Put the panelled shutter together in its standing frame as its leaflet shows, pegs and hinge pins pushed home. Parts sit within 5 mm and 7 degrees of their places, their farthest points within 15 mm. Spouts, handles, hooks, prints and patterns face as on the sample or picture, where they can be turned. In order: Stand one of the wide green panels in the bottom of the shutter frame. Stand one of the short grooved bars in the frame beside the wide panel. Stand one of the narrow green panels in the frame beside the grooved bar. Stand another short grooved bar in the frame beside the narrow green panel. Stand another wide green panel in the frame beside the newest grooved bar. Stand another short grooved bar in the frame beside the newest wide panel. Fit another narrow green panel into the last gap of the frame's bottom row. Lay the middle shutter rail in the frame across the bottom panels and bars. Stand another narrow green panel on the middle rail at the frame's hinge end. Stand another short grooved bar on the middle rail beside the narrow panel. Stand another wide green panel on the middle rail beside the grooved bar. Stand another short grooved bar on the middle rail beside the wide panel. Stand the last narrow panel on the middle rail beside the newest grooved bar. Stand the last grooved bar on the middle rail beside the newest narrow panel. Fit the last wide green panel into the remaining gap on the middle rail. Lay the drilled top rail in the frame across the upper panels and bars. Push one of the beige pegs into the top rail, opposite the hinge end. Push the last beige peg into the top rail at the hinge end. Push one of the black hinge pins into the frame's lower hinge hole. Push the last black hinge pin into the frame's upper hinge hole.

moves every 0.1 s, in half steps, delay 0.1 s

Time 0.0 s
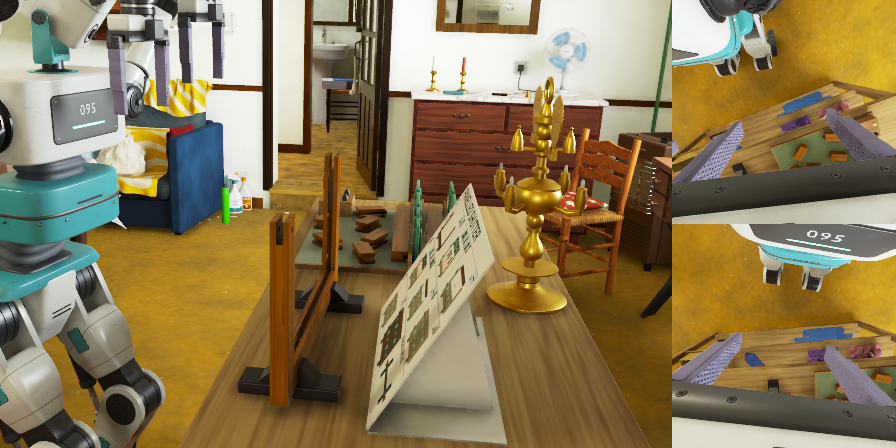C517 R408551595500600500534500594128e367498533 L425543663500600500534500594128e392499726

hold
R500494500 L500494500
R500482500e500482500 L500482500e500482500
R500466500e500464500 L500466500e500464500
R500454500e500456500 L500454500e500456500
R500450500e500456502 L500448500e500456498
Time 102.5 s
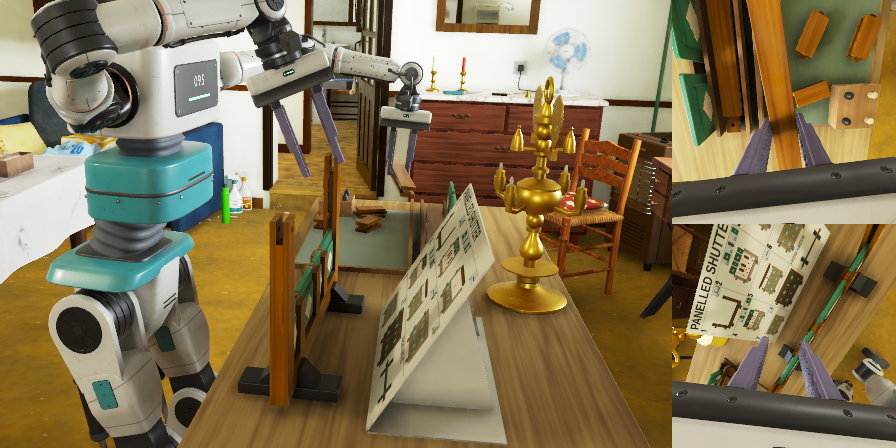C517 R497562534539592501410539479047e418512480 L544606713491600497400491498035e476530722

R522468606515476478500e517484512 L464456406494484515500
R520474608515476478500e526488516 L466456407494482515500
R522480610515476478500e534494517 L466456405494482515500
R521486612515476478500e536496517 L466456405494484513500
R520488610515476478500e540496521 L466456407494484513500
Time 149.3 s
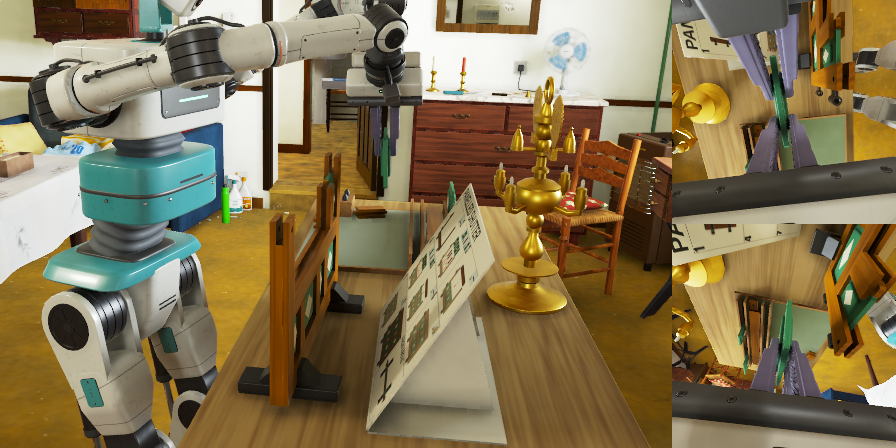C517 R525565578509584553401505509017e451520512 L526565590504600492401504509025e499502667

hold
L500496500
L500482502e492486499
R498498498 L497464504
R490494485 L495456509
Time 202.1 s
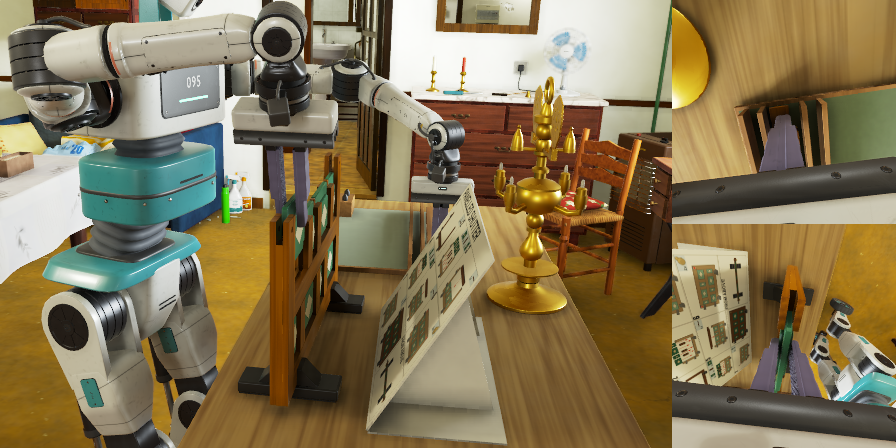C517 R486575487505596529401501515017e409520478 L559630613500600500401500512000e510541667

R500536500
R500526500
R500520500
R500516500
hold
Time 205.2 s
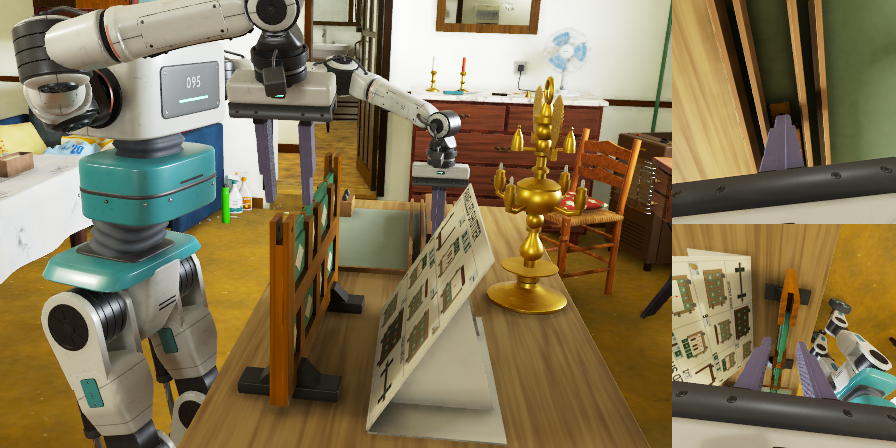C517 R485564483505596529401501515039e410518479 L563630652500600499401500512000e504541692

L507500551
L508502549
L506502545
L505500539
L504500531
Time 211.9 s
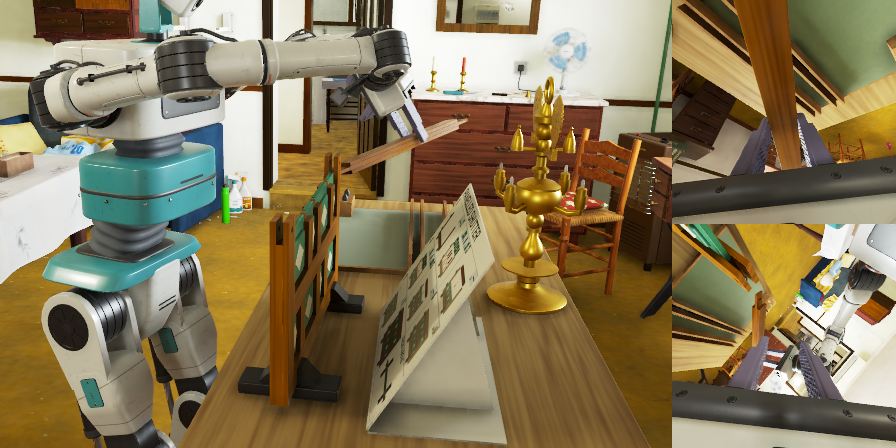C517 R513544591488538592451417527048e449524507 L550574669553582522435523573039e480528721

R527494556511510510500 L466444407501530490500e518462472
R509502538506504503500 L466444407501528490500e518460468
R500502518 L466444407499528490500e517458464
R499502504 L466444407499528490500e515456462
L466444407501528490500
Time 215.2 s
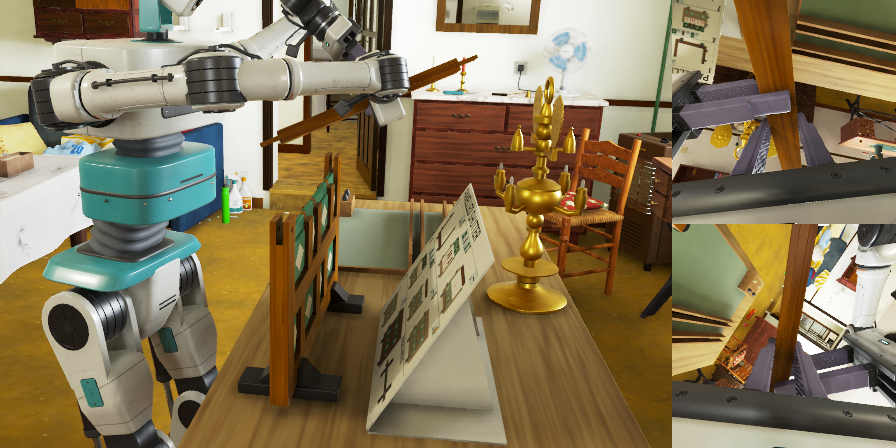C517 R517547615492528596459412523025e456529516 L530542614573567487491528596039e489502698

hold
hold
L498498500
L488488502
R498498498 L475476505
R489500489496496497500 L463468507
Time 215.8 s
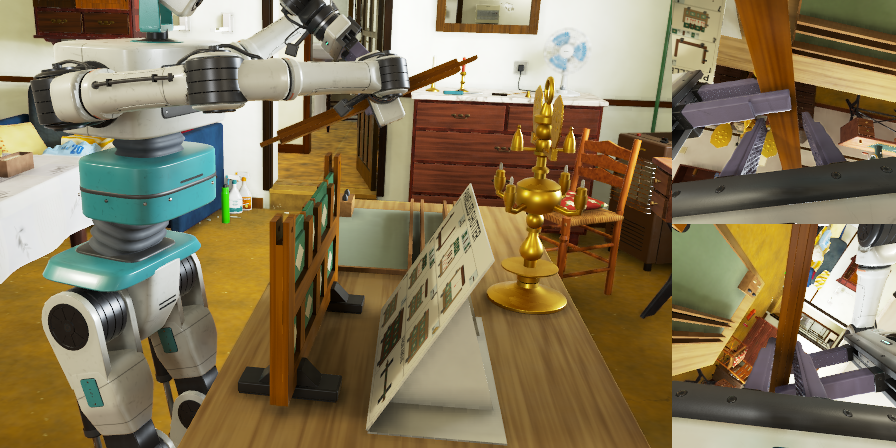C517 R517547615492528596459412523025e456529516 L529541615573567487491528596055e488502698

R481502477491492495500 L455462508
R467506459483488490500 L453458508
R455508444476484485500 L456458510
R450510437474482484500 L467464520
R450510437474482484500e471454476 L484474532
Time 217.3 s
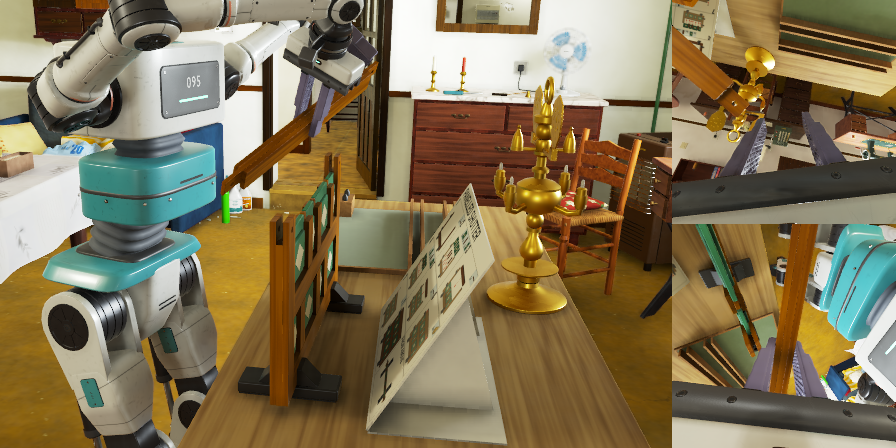C517 R487554568481585550417459537025e434504500 L520527631573567487492528596055e479505711

R497506415472480484500
R501506415472482484500
R501506415472482484500
R501504413472482484500
R501504417474482484500
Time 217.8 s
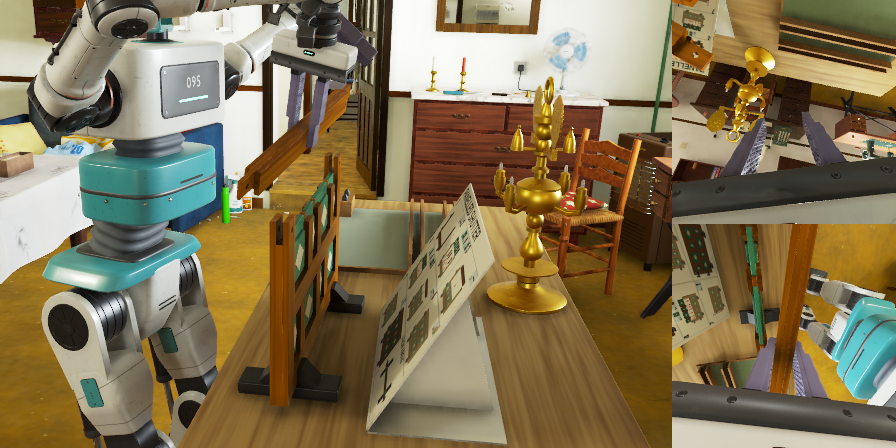C517 R486556545488597523406482528025e427500497 L520527631573567487491528596055e479505711

R502504424476482485500
R508506437480486487500
R514510453485490492500
R522514473e504500503
R524516489498500498500
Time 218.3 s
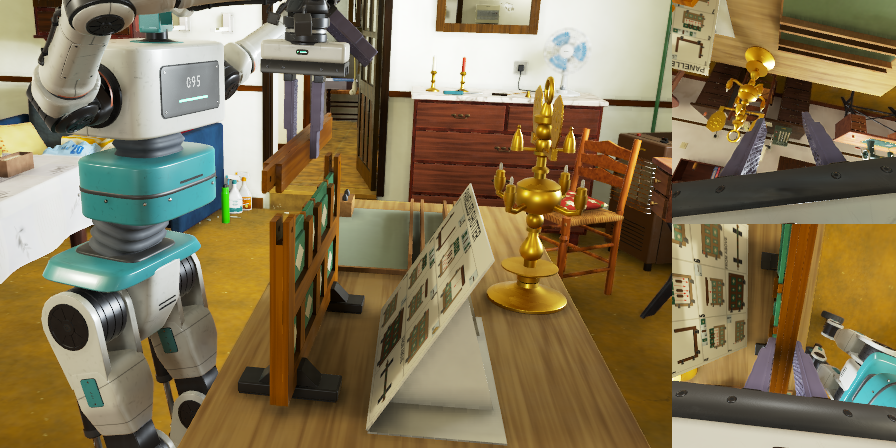C517 R488558526499600501401499516025e421500493 L519527631573567487492528596055e479505711

R514510498
R504502501
hold
hold
hold
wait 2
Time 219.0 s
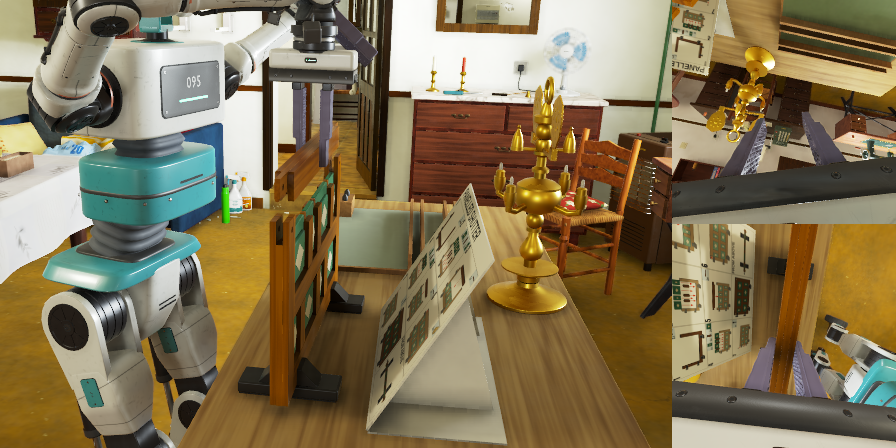C517 R492561524500600500401500516025e423500494 L520527631573567487491528596055e479505711

hold
R500496500
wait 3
R500502500496498501500
R502508500492498501500
R502516500494498501500
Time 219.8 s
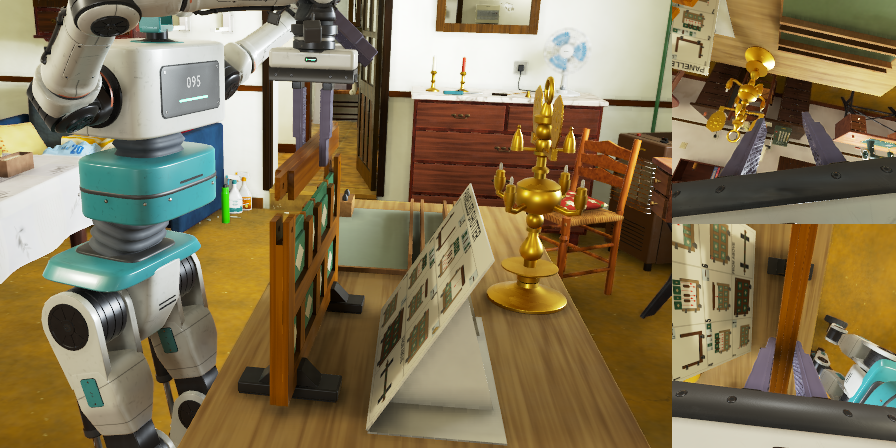C517 R492561524500600499401500515025e423500495 L519527631573567487492528596055e479505711

R500522500
R501518504
R503510510
R501508510502500498500
R499512508506500499500
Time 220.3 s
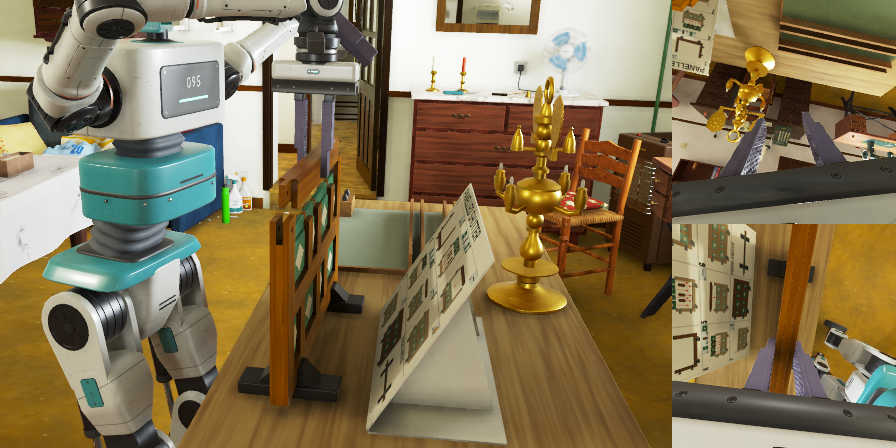C517 R492566525499600496401500515025e425501495 L520527631573567487492528596055e479505711

R499518506
R501524504502498500500
R501534504
R499540504
R499542504
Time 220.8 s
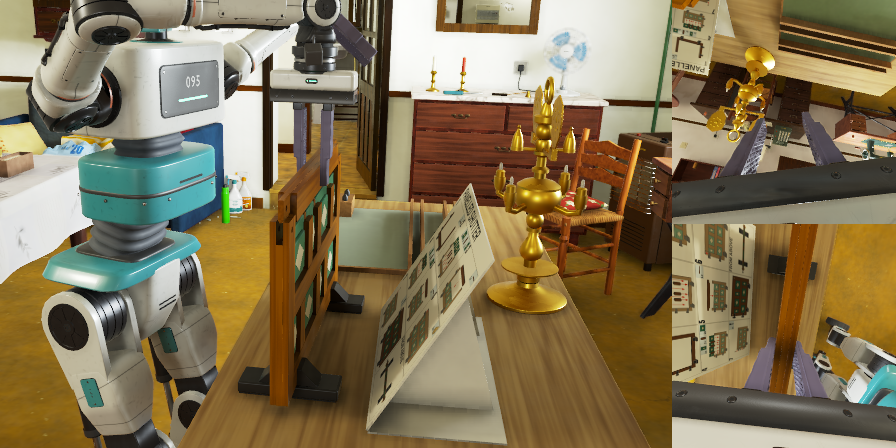C517 R492569525500600499401500515025e424503493 L519526631573567487492528596055e479504711

R499542504
R497540504
R496536503
R496526503
hold
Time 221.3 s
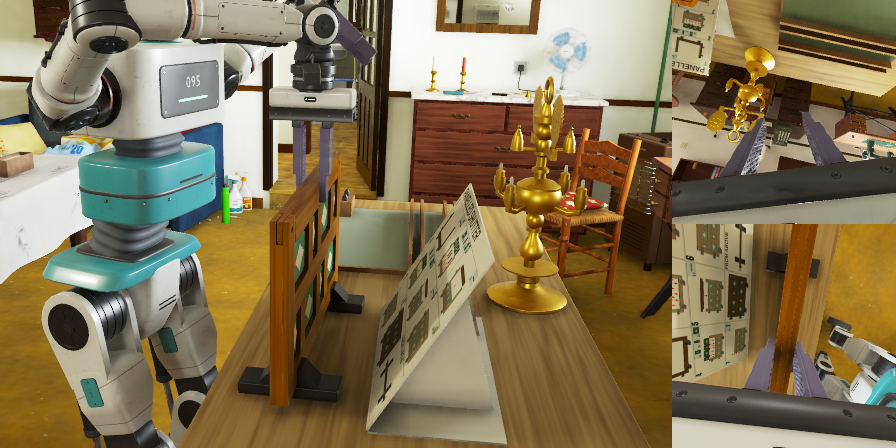C517 R492575525501600500401501515025e424506491 L519527631573567487492528596055e479505711

hold
R497518504
R498510502
R498504502
R500500502500500502523
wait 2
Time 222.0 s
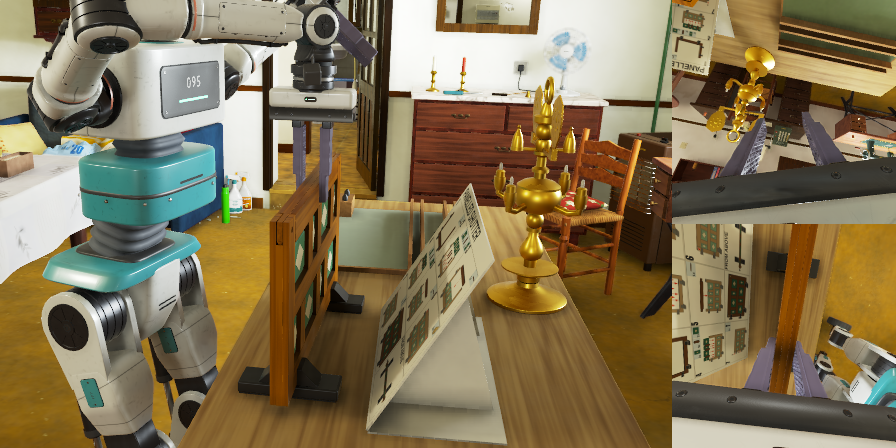C517 R492575525500600500401501515025e424506492 L519527631573567487491528596055e479505711

hold
R498496500 L500502498500500500492
R498484500 L503504492496496503500
R500470500 L508506485493492507500
R506458503 L513508476488486513500
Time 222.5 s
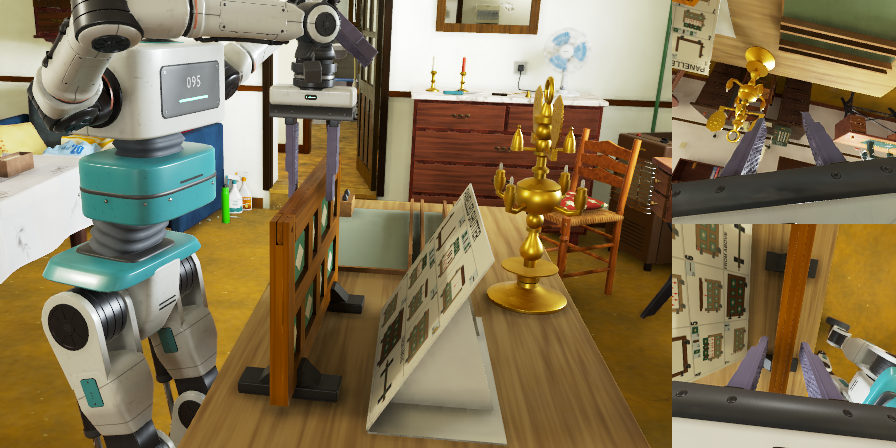C517 R492574525500600499401500515048e424505492 L520527631573567487490529595055e480504711

R514452504502502498500 L517510464482480516500
R533460512506510497500 L518512458480478517500
R555470524508516497483 L518512458480478517500
R574474532510520497500 L520514458477478519500
R582476533511522495500 L520514458477478519500
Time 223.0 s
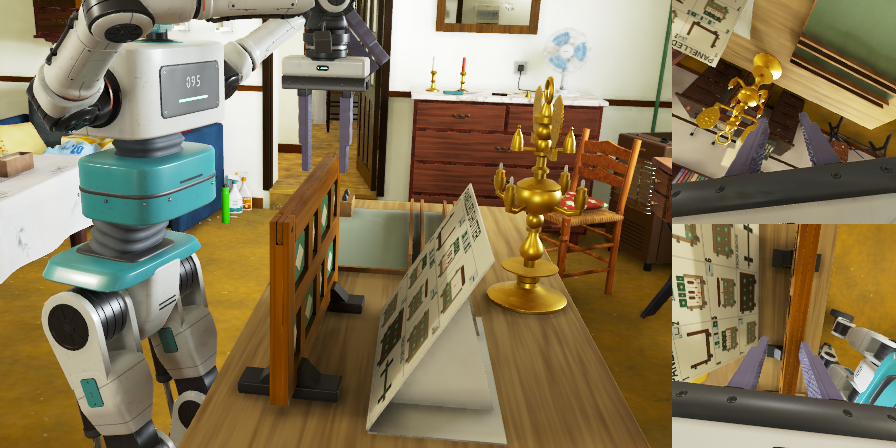C517 R499563528502600504402501521048e429502497 L524530621564576488468541586047e485500701

R576480532511522493500 L520512456478478517500
R567482527509518493500 L518510454480478517500e512492467
R548486518507514495500 L518510454479478519500e512492467
R531490512504510497500 L518512456477478519500
R515496506 L518514456478478517500
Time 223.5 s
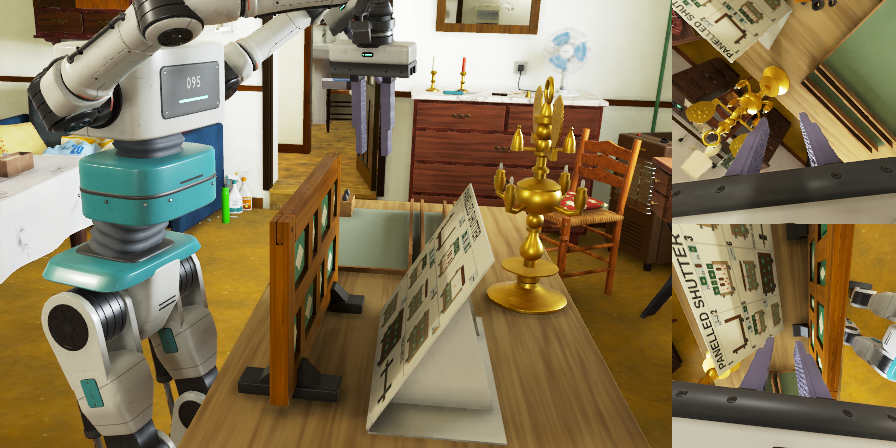C517 R517557536506599512408501539031e442504509 L530533609552584484443548567047e489498691

L518514456480478517500
L518516456480478517500
L518518458478478517500
L515522460477478519500
L515522460477478519500
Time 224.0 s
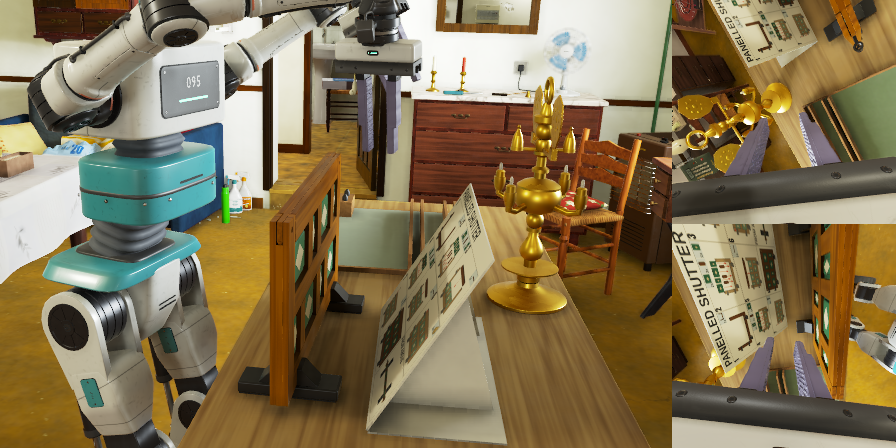C517 R519557537507599513409502541031e443504510 L535537597541588477422547542047e494500683

L517524460480478517500
L517526460480478517500
L516526458477478519500
L515524460477478519500
L517524460480478517500
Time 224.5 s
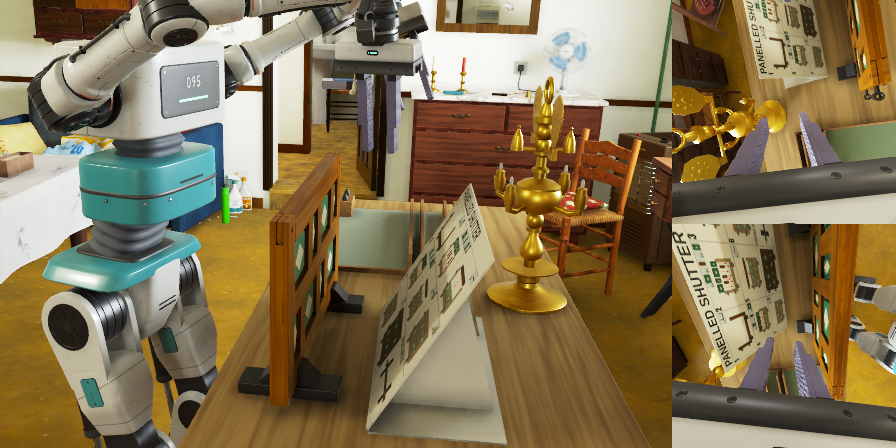C517 R519557537507599513409502540031e443504510 L539544585531589466408537514047e499505678

L517526460480478517500
L515526460477478519500
L517524460477476519500e510516489
L517524460480476517500
L517524460480478517500
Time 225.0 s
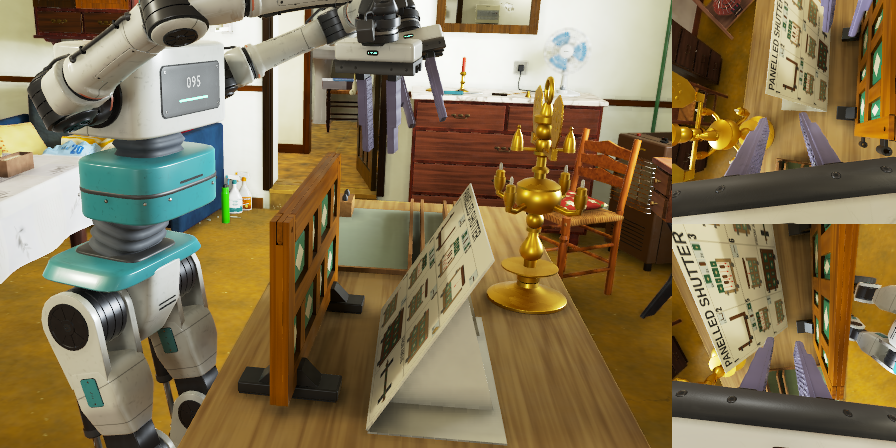C517 R519557537507599513409502540031e443504510 L544551574524586454403520487047e502510674

L517522462480480517500
L514518468482482514500
L511512475487486510500
L506508485491492507500
L503504492
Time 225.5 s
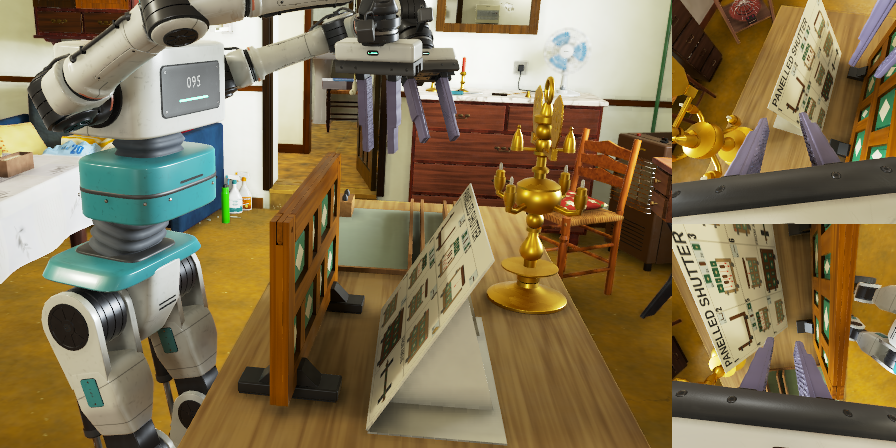C517 R519557537507599513409502540031e443504510 L548557565520580444405502468047e505515671

hold
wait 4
R502500498
hold
R500502500
hold
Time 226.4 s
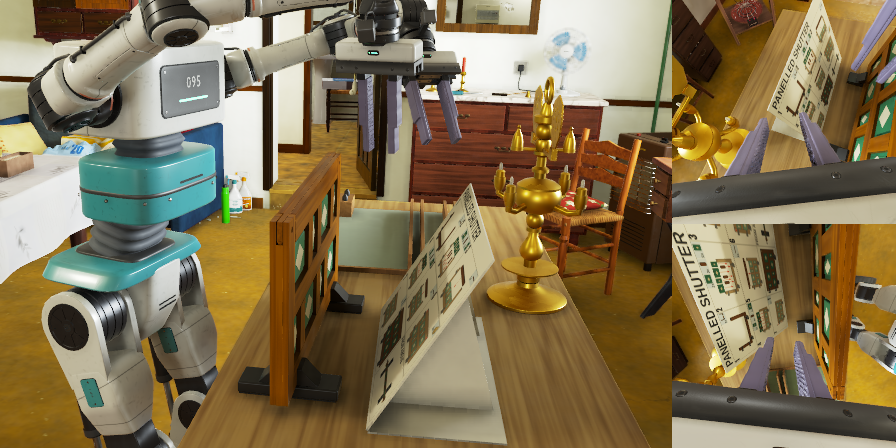C517 R520557536507599513409502541031e443504510 L549557564520580443406500466047e505516670

hold
B499500500
B491500500
B476500500
B461500500
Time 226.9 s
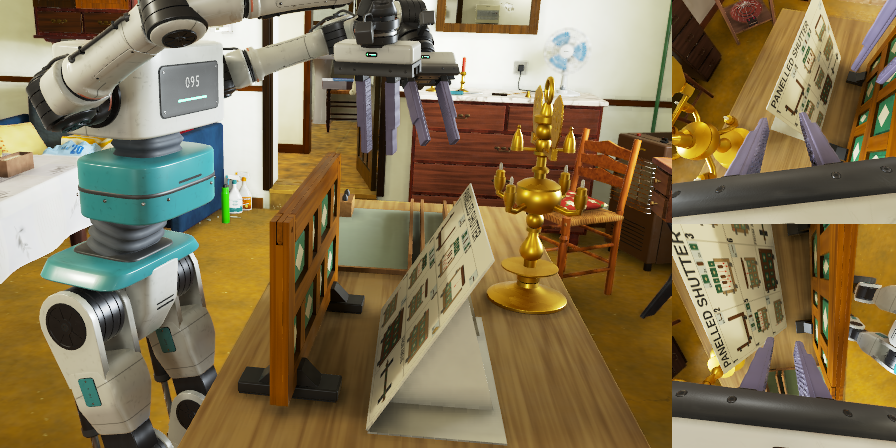C517 R518558537507599513409501541031e441504511 L547558565520580443406500466047e504516671

B451500500
B448500500
L502500500500498500500 B452500500
B462500500
L502502498 B476500500
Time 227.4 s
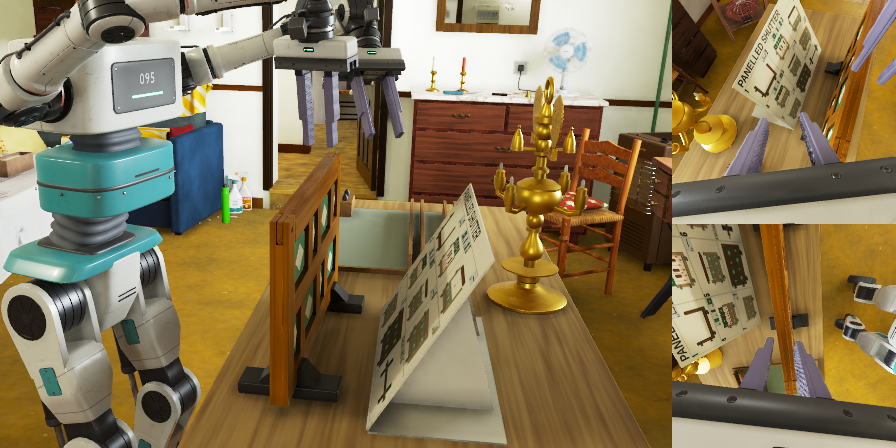C517 R493557548508599513409502540031e418504520 L522557575521580443406500466047e481516680

R504502499500500500500 B492500501
B501500506
B502500514
B501500523
R497498504 L497496506 B500500532
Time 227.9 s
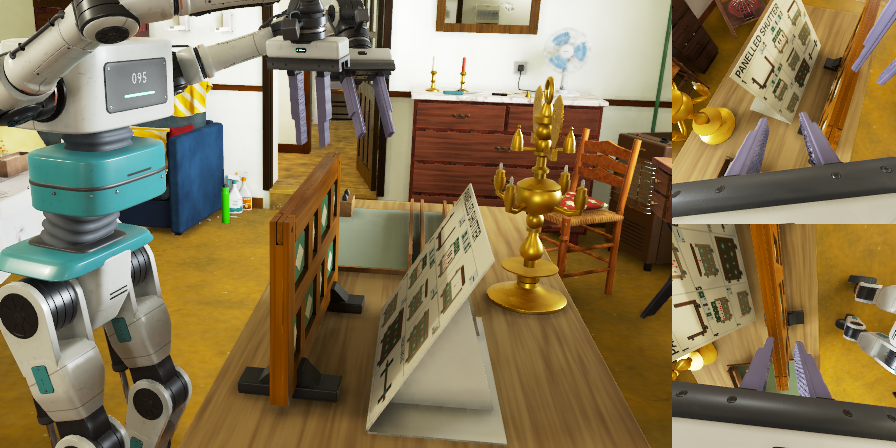C517 R492557552507599513407502538031e414504523 L520558580522580444407500463047e474516685

B499500541
B499500548
R500500502 B500500555
L500500502 B500500561
R502500502 B500500566
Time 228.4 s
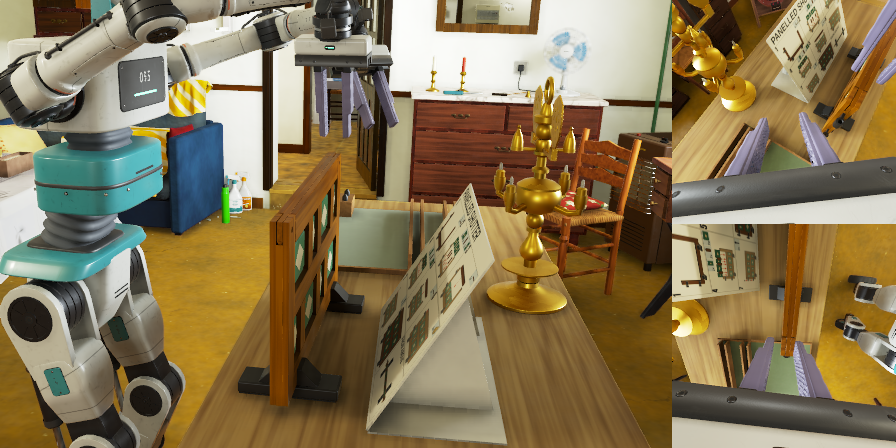C517 R502557576505599514402502521031e430504533 L525557609532580449415500447047e462516701

B500500571
B500500575
B500500578
B500500579
B500500580
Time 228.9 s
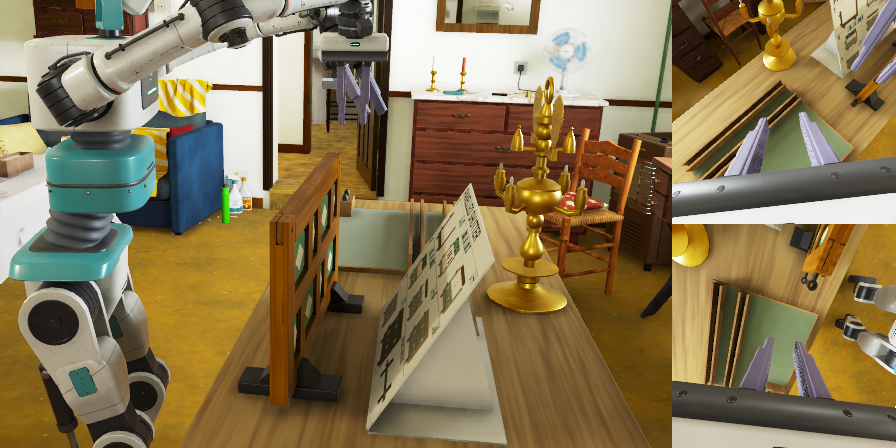C517 R510557616501599515400502492031e453504554 L523557654545580460434500425047e437516725

B500500580
B500500579
B500500576
B500500573
B500500569
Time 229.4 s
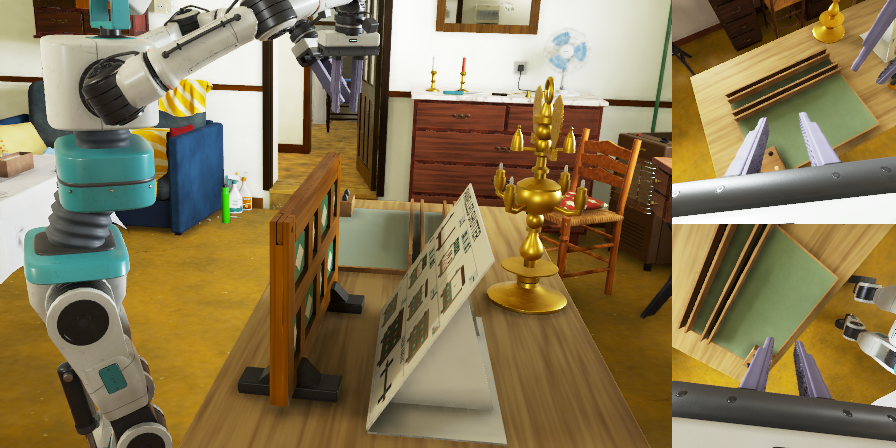C517 R505557659496599514407502463031e469504582 L506557699555580475459500409047e403516740

B500500564
B500500558
B500500552
B500500544
L500500498 B500500536
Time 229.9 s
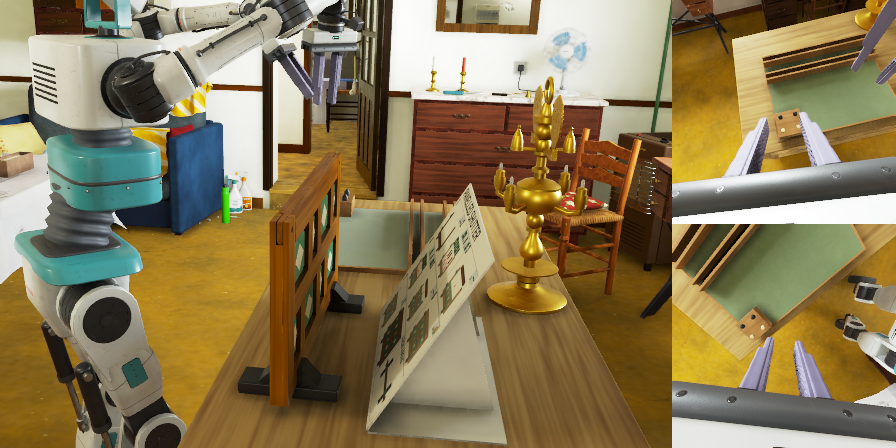C517 R494557689493599513418502443031e476504608 L485557728559580488481500402047e374516745

R500500498 B500500528
L502500498 B500500520
R502500498 B500500511
R502500498 L502500498
R502500498
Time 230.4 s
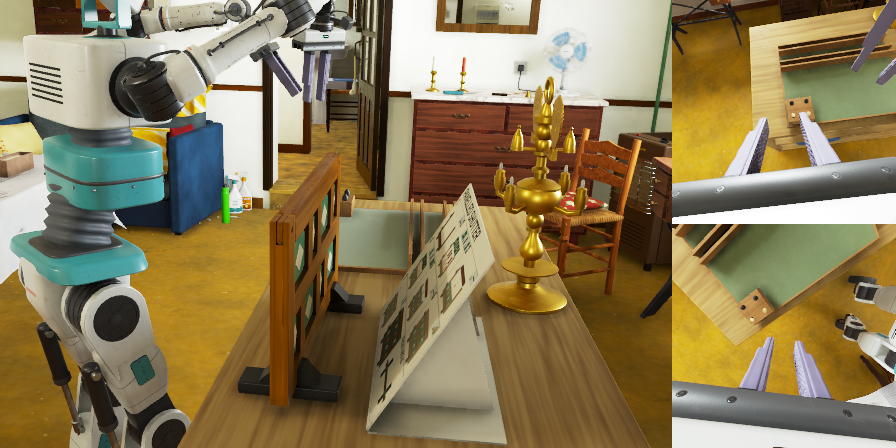C517 R488557698492599512423502436031e477504618 L476557737560580493489500401047e362516745

hold
hold
hold
R504514503502502500500 L511500506
R509534507502506502500 L525500511
R515558510503510504500 L542502520
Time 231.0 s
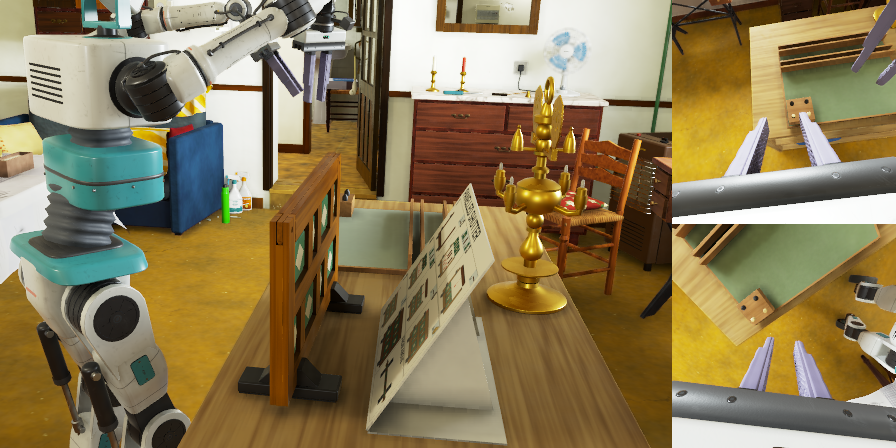C517 R488558698492599513423503437031e478504617 L477557737560580493489500401047e363516745

R520576515505512505500 L555502529
R522586517505514505500 L559502530
R524590519505516505500 L553502527
R524592519507516505500 L538500519
R524592519507516505500 L524498513
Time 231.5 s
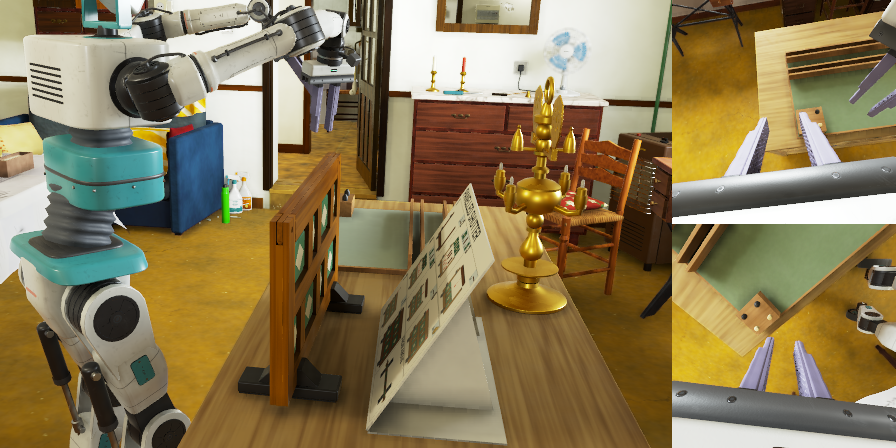C517 R494579703490598518415501447031e483514617 L491558744560580492488499401047e378519738

R522590519508516503500 L511498508
R522590519508514503500 L504500503
R518582519505512505500
R514570516504510503500
R506550513504506501500
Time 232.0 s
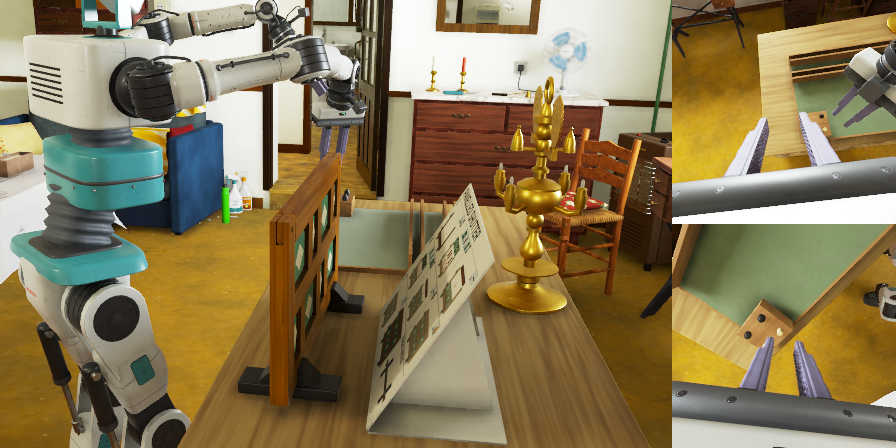C517 R499604708488596525409500459031e486528620 L494557746560580493488500401047e382519736

R501532510
R499514506
hold
hold
R500500498
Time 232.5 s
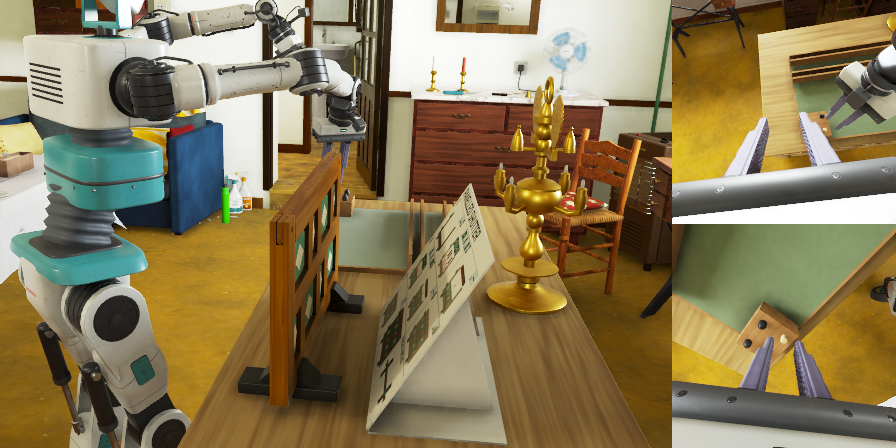C517 R500612710489596527408500461031e485533621 L494557746560580493489500401047e382519736

R500502500
R495514509
R490528517500498500500
R489542519
R494546517
R494540513
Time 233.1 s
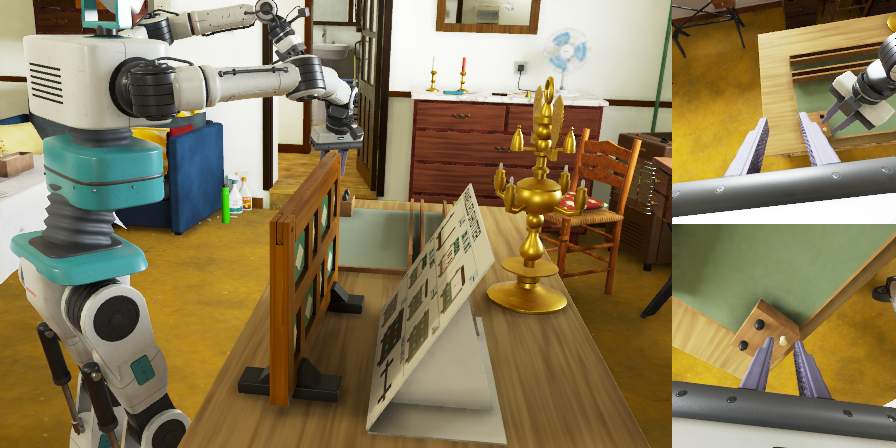C517 R498619713488596527408500461031e484536625 L494557746560580493489500401047e382519736

R497528508
R499514504
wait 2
R500498500500500500469
hold
R500500500
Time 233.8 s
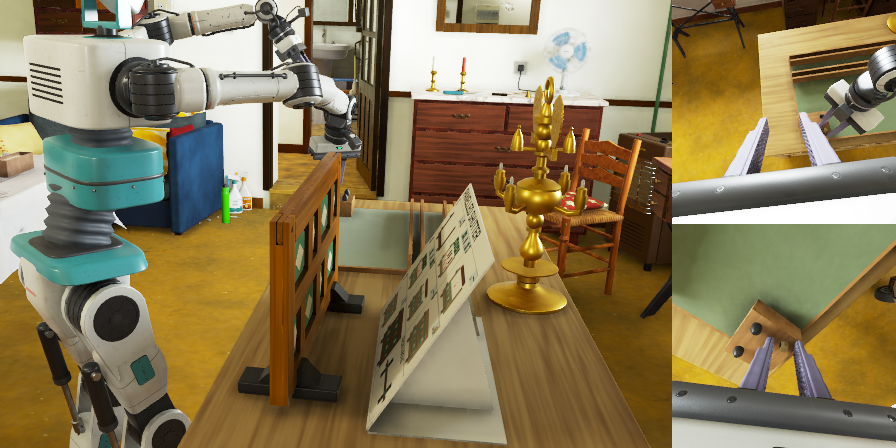C517 R498624715488596527408500461031e482541627 L494557746560580493489500401047e382519736

hold
hold
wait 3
R500498500
R500484500
R500466500
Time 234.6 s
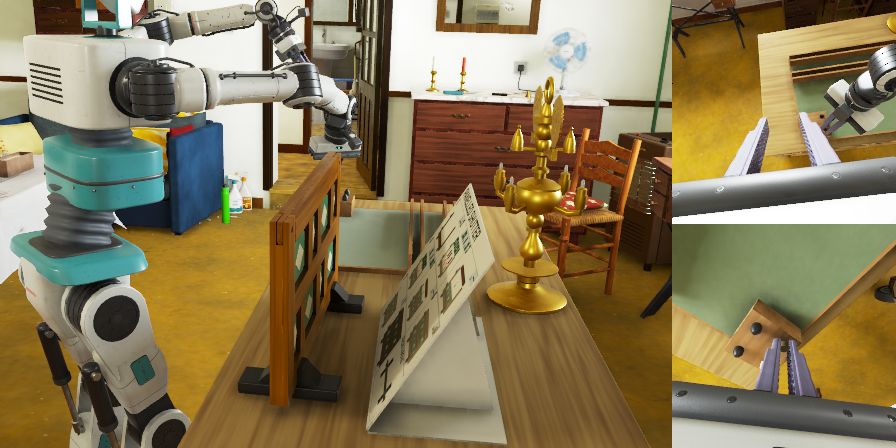C517 R498624715488596527408500461011e482541627 L494557746560580493489500401047e382519736

R500452500
R502444502502498498500
R509432505511494493500
R515420508519490490500
R521414511526488487500 L500500500
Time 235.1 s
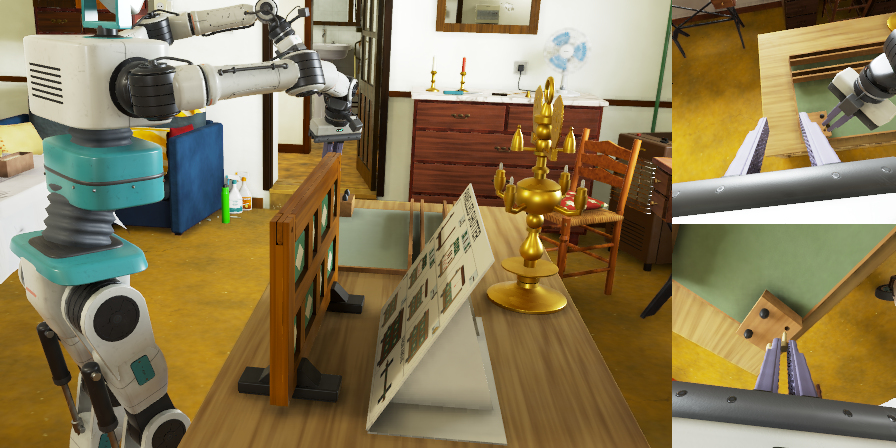C517 R499610715490595530409504459011e484533624 L494557746560580493489500401047e382519736

R524412513530488484500
R524410513530486484500e514460443
R524408513530486484500e511468449
R524408513530486484500e511482449
R524408513531486482500
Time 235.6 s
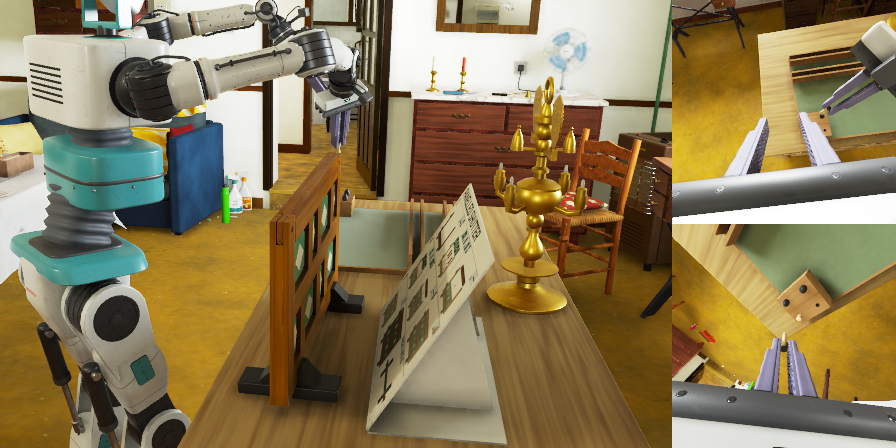C517 R505585719498584554417529453011e489523609 L494557746560580493489500401047e382519736

R523408511531486482500
R521408511530488484500
R521414511528488486500
R519424511526488487500
R515446508519492490500
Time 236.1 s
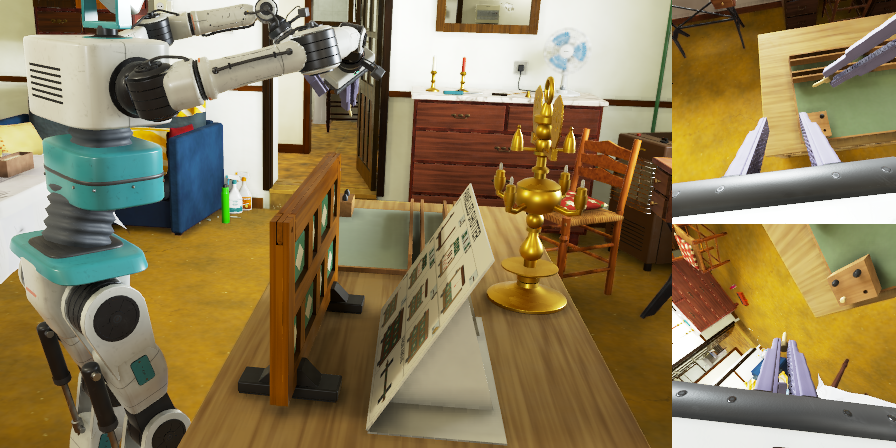C517 R511560722502565576430555455011e491521598 L494557746560580493489500401047e382519736

R509466505513496494500
R504484503506498497500
R500494500
hold
hold
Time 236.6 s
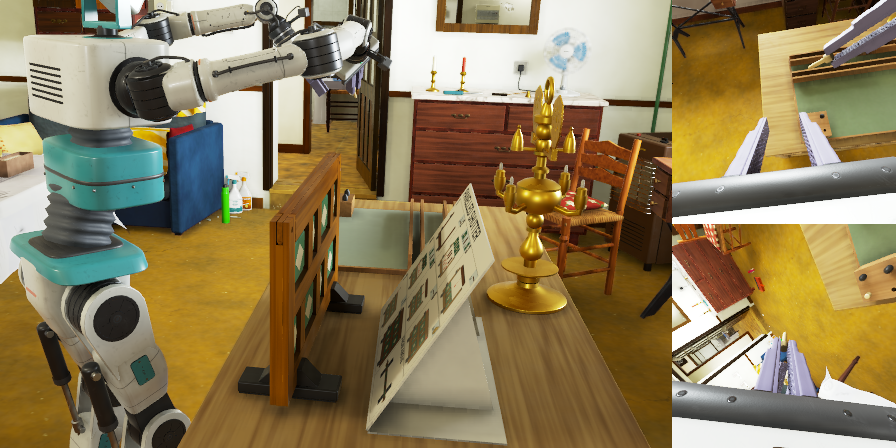C517 R513551723502556583435563458011e492522595 L494557746560580493489500401047e382519736

hold
B500500496
B500500491
B500500484
B500500477
R502500498 L502500498 B500500471
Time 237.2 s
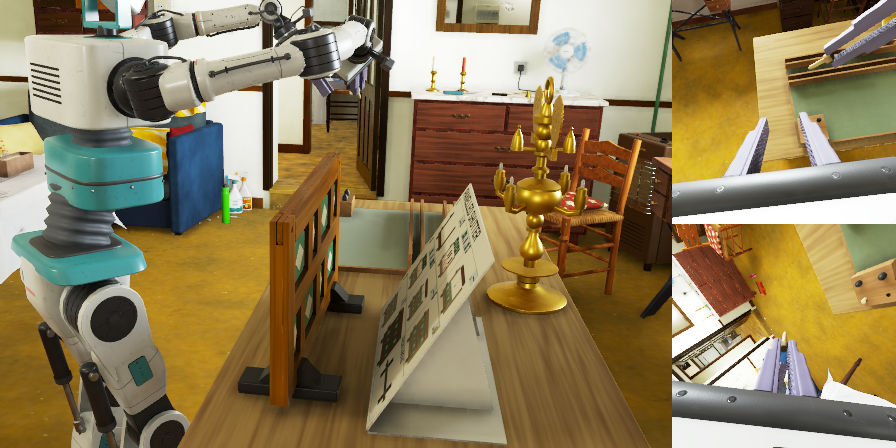C517 R517551718504557582433563460011e491522592 L498557741560580491485500401047e385519736

B500500465
B500500459
L500500498 B500500453
B500500448
R500500498 B500500443
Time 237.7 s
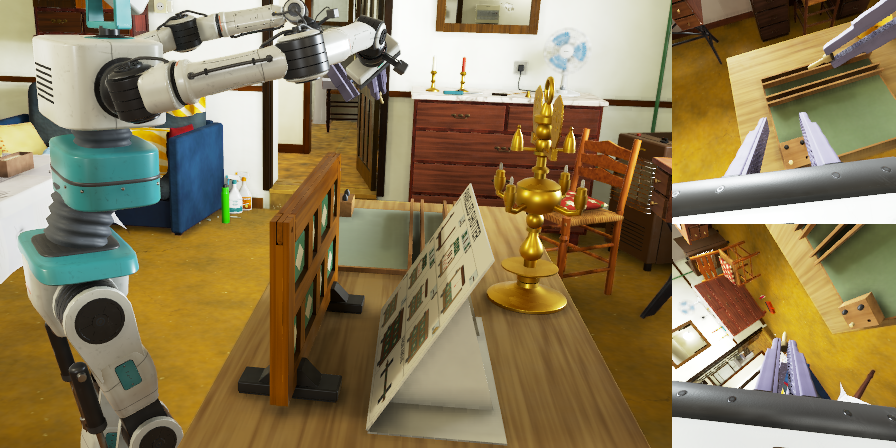C517 R530551693517557581428563471011e485522575 L516557719557580482470500405047e401519732

B500500438
B500500434
B500500430
L500500498 B500500427
R500500498 B500500424
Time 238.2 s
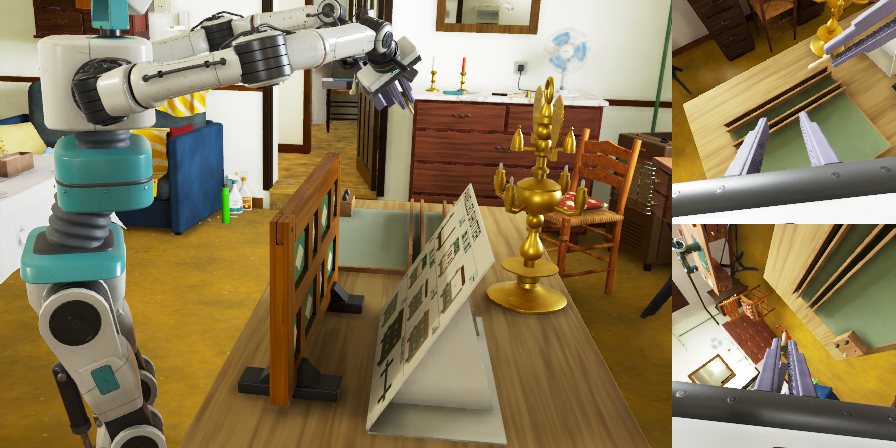C517 R543551650537557574423563490011e470522548 L535557679551580468447500415047e427519721

B500500422
B500500419
B500500418
B500500417
B500500417
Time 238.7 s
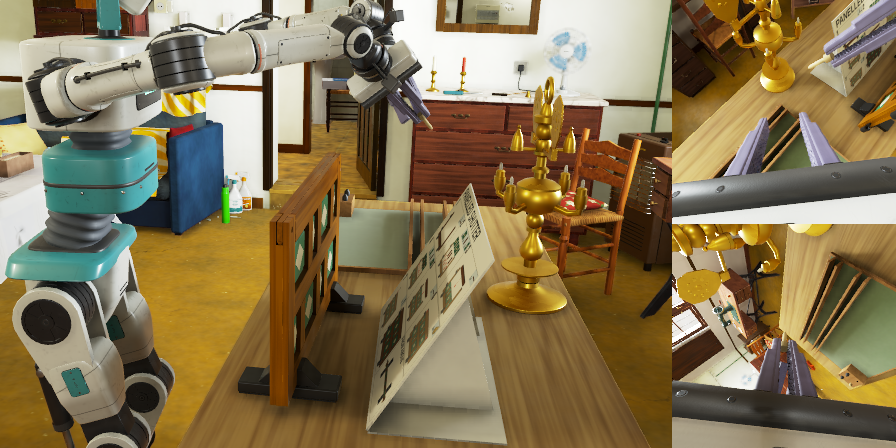C517 R543551595558556559424563514011e443522520 L545558625539580454424500435047e454519698

B500500417
B500500418
B500500419
B500500421
B500500423
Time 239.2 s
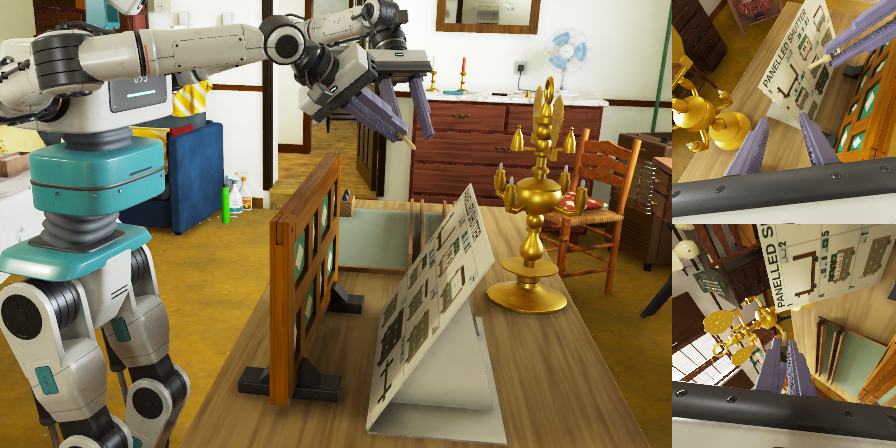C517 R526551542573556538432563538011e407522502 L537558570522580444407500463047e473519667

B500500426
B500500430
B500500433
B500500437
B500500442
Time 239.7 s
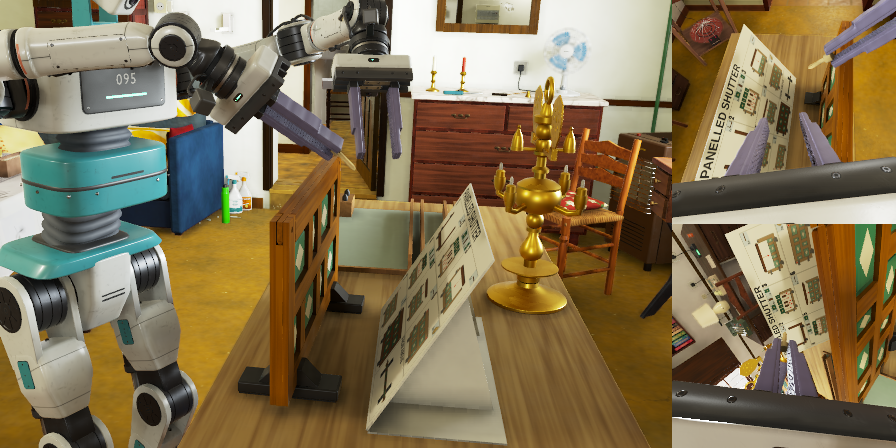C517 R498551502581556517445563555011e372522495 L516558526506580440401500489047e481519636

R502500502 B500500447
L502500502 B500500452
B500500457
B500500463
L502500500 B500500470
